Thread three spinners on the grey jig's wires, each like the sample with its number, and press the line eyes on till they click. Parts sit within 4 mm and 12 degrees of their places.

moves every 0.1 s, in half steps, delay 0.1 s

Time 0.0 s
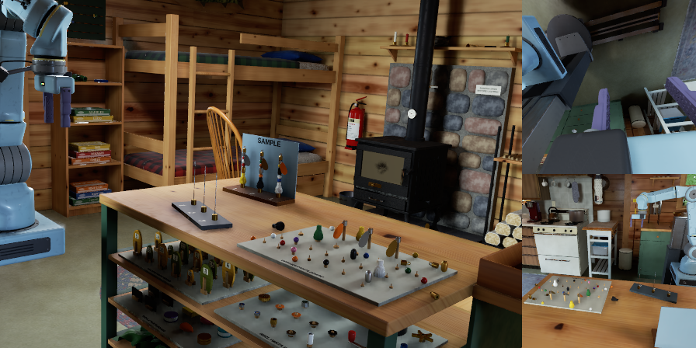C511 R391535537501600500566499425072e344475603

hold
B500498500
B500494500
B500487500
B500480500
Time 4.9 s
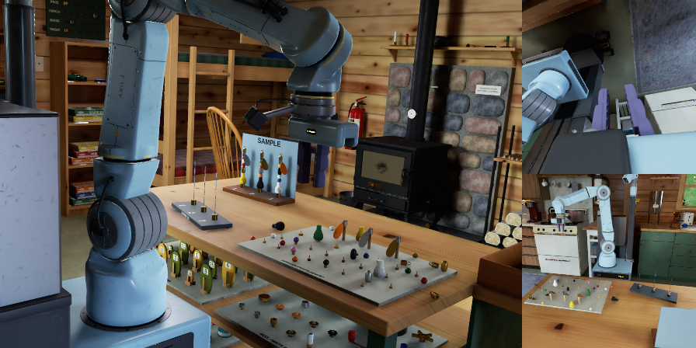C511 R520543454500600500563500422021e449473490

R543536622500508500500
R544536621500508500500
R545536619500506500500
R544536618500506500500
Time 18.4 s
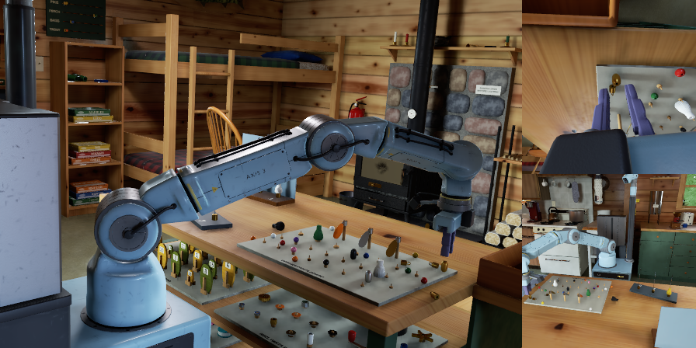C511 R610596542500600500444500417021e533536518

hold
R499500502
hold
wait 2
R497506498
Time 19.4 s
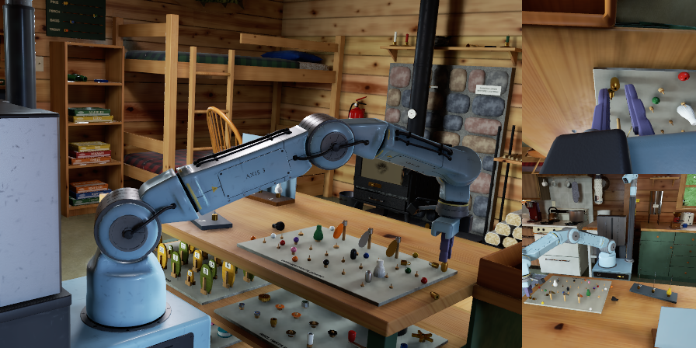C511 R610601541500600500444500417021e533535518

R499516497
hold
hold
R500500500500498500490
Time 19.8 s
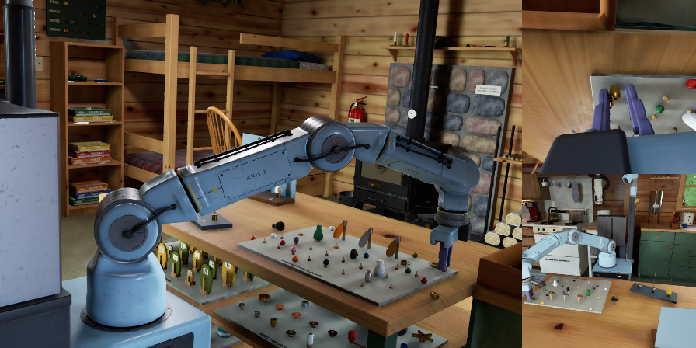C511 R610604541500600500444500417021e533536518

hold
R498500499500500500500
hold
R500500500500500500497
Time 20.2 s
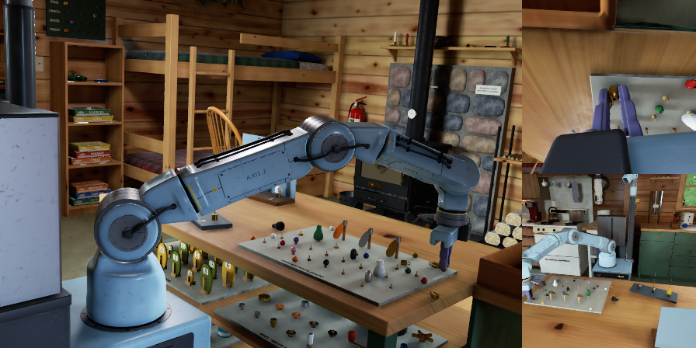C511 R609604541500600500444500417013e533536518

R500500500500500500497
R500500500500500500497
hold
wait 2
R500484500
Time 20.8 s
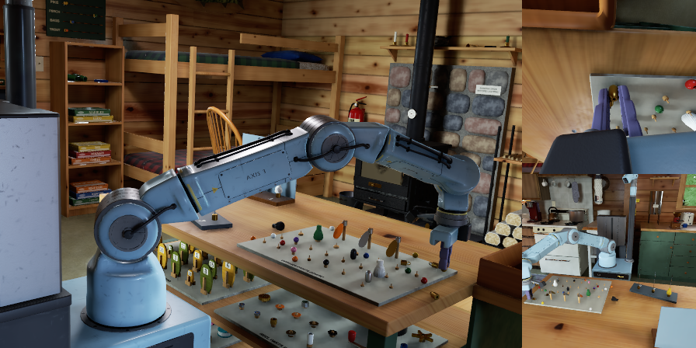C511 R609604541500600500445500417013e533536518

R495462504
R477436518500498500500e479454499
R452422534500496500500
R431424549500490500500
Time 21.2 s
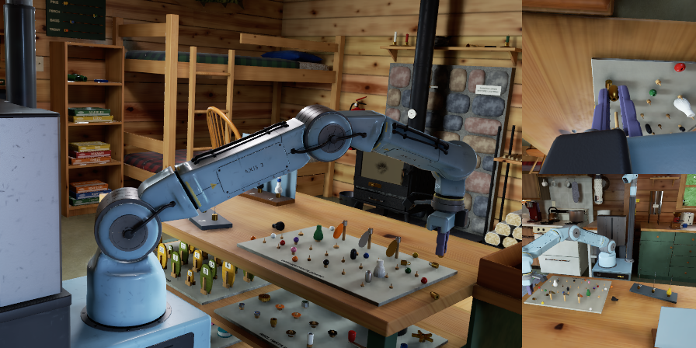C511 R606595543500600500445500416013e531531518

R415436562500484500500
R409450568500480500500
R404458569499478502500
R400464572499476502500
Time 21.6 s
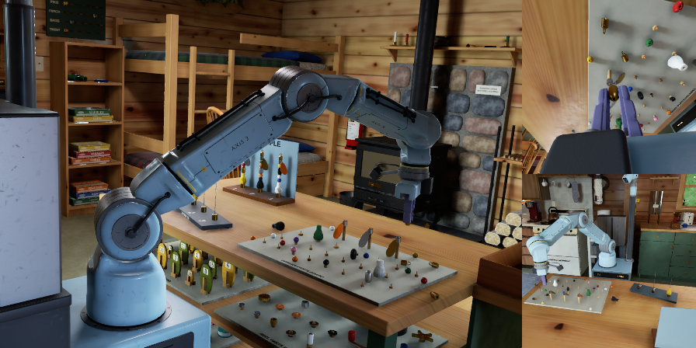C511 R588582557500600500456500410013e518513521

R403470571500476500500
R400474572500476500500
R400476572500476500500e448464514
R399480573500476500500e453470515
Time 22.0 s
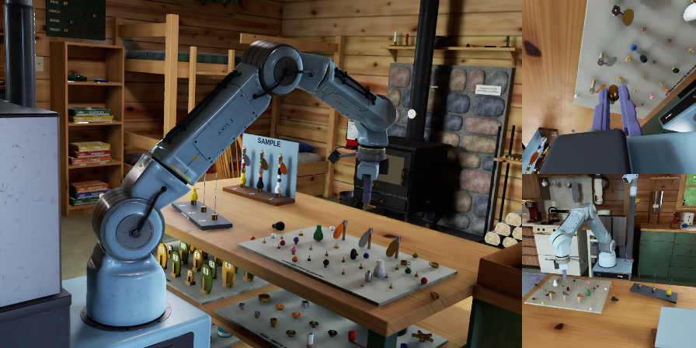C511 R566575573500600500473500404013e505501526

R399480573500476500500
R400482576499476502500
R401484574499476502500
R400488572500476500500
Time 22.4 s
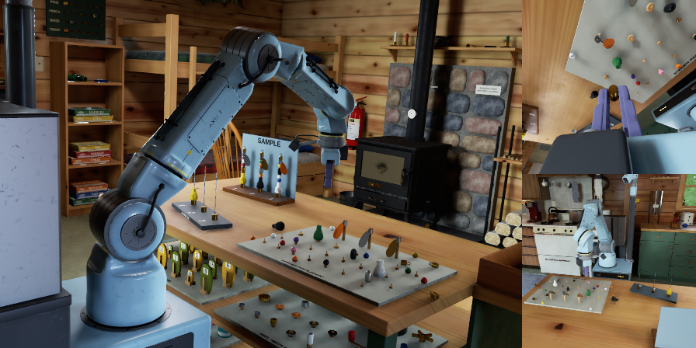C511 R544571589500600500491500400013e495495530

R399488573500476500500
R398488575502476501500
R402492573502476501500
R399492573500476500500
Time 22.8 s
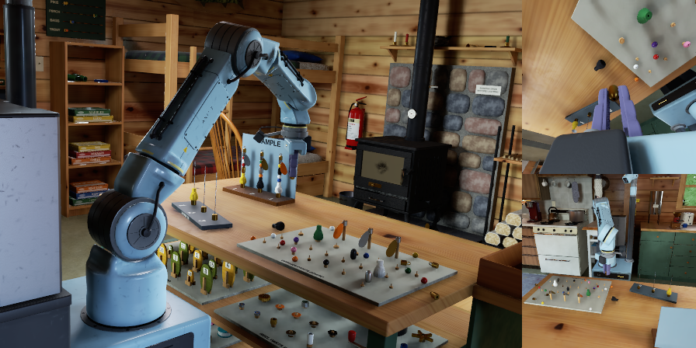C511 R522569605500600500509500400013e486493536

R399492573500476500500
R399494573500476500500e475512539
R399494573500476500500
R402496573500476500500
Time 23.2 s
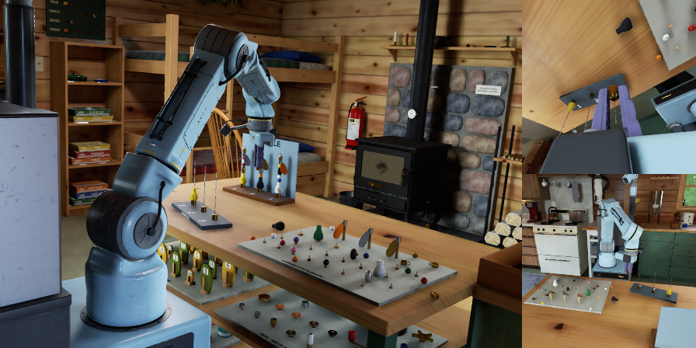C511 R500567621501600500527500404013e479494544

R398496575500478500500
R399496573500482500500
R398498575502486501500
R402500573502492501500
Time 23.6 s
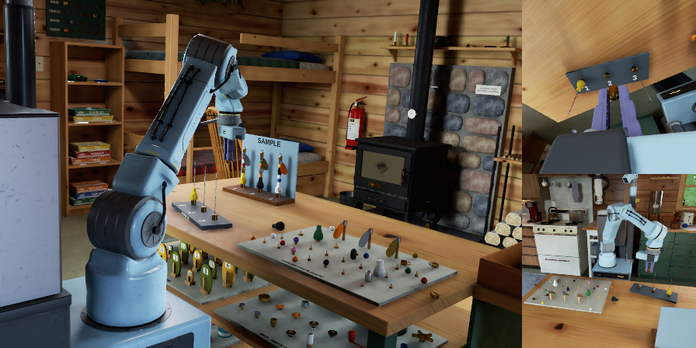C511 R478566637501600500542499409013e471500556

R410500566500496500500
R425500554
R443500542
R461500528
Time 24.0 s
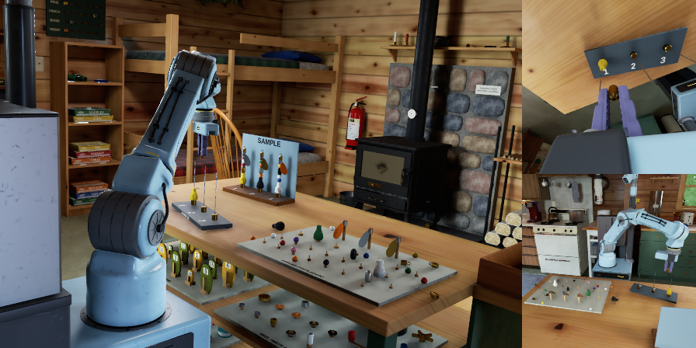C511 R460566650501600500544499410013e461508568

R478502517
R490502508
hold
hold
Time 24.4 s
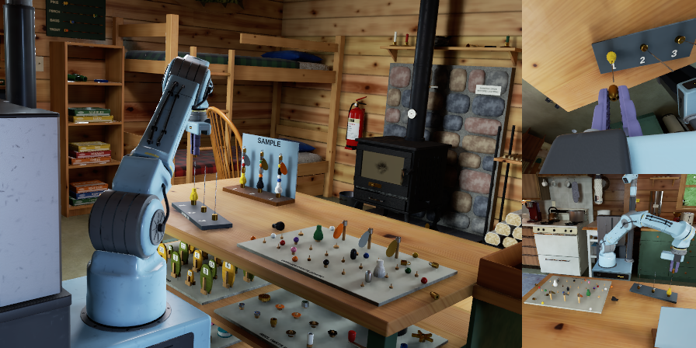C511 R455567654500600500544500410013e458512572

hold
hold
R501504498
R501510498
R500510500
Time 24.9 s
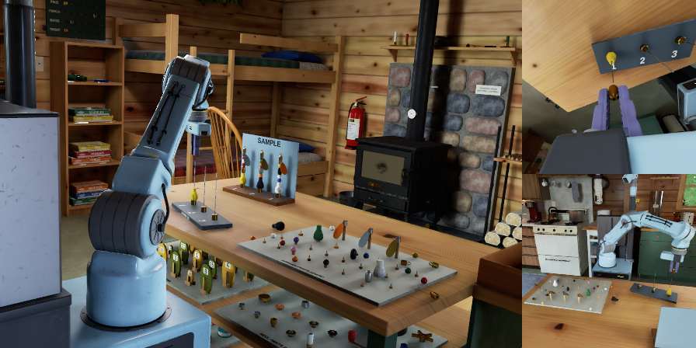C511 R455567654501600500544500410013e458512572

R500508500
R500510500
R500512500
R498520499
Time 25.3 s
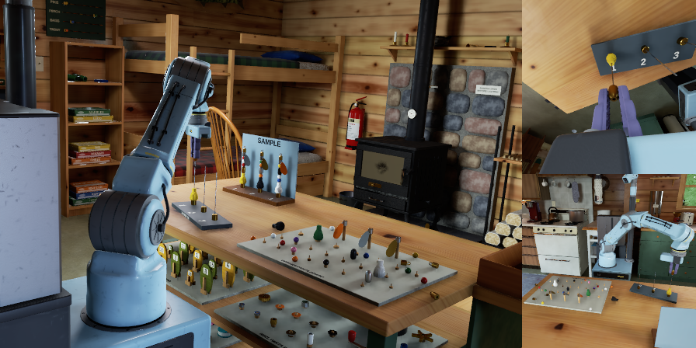C511 R456569654501600500544500410013e458512572

R498528499
R500540500e514508504
R500548500
R500552500
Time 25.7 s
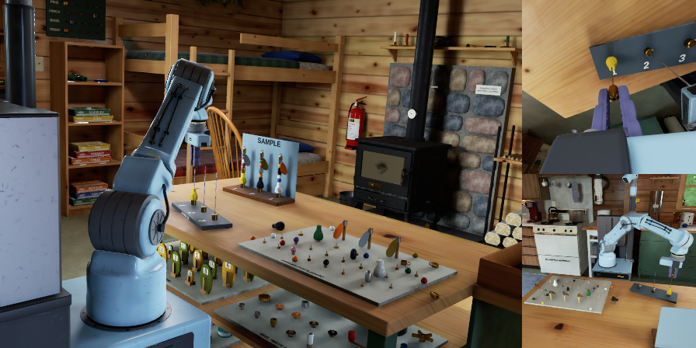C511 R455576653501600500544500410013e459513573

R500546500
R500534500
R500524500
hold
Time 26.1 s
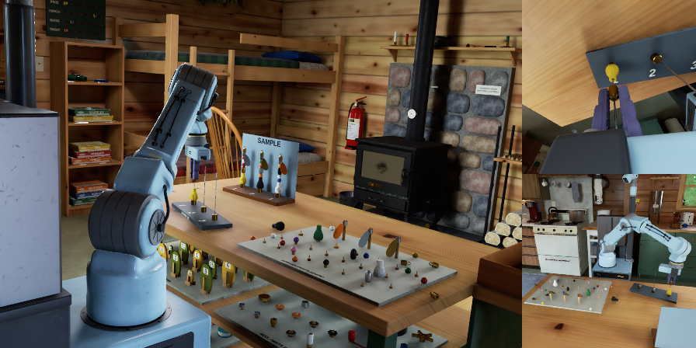C511 R455585654500600500544500410013e461515574

hold
hold
R500500500
R500500500500500500508
hold
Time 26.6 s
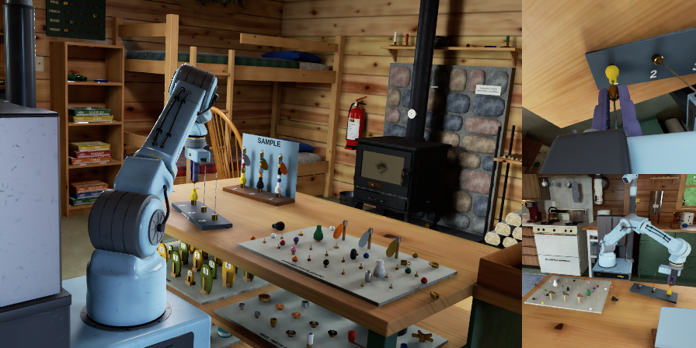C511 R455586654500600500544500410013e461516575

hold
hold
R502500501
R509494508
R523488512
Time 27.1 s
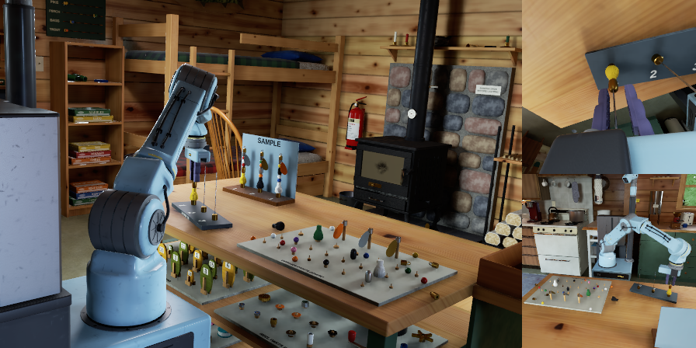C511 R456586654500600500544500410021e461516575

R543482503
R562478485
R578482452
R582490427
